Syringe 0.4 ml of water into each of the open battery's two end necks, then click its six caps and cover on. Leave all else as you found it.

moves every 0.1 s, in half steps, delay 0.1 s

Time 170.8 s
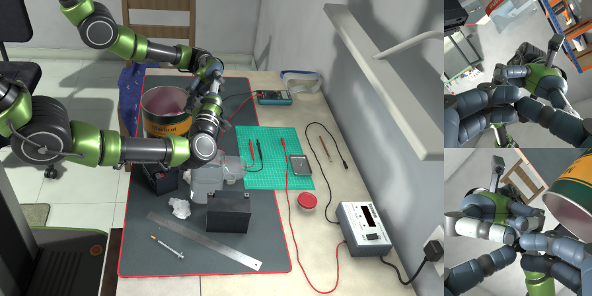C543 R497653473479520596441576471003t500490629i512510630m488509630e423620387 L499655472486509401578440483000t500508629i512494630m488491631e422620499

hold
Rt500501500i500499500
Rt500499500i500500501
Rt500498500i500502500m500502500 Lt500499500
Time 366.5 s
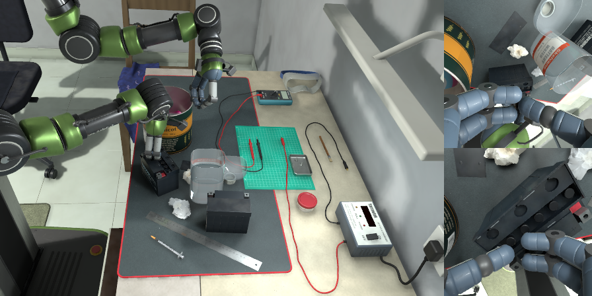C543 R467692449494599487497487401006t500488629i512512631m488510631e401627386 L498660465483592465544475414000t500509630i512495629m488493631e414625487

R504494496452500494500
R503496497466500494500
R501498499480500497500
R500502500
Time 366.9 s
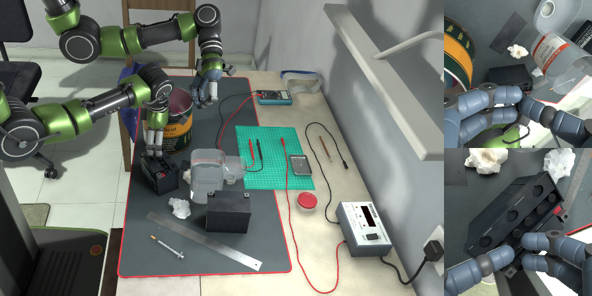C543 R468691448497593463497463407006t500488629i512512631m488510631e405625394 L498660466482592465544475414000t500509630i512495629m488493631e414625487

R497504500
R497506500
hold
R497504500
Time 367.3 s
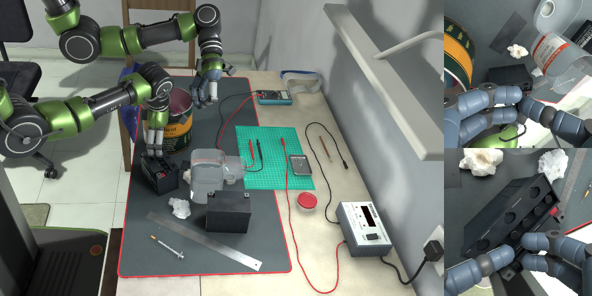C543 R468691447498591459497459409006t500488629i512512631m488510631e406624395 L498660465483592465544475414000t500509630i512495629m488493631e414625487

R496502501
hold
R494502500
hold
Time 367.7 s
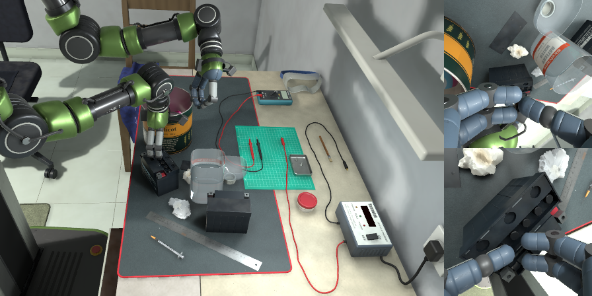C543 R468692447498591459497459409006t500488629i512512631m488510631e406624394 L498660466482592465544475414000t500509630i512495629m488493631e414625487

hold
R497500500
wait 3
R497500503
hold
R497502503
R497506503
